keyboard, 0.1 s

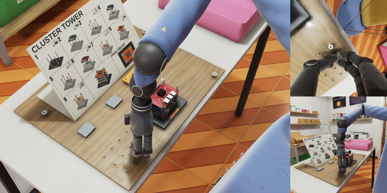R -20 1051 618, -5 98 -21, 24 -20 -95, 1, tips 0 -13 176, 15 13 178, -15 8 177. Camera 1088, 0 78 62, 100 0 0

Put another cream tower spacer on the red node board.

> r3 x1
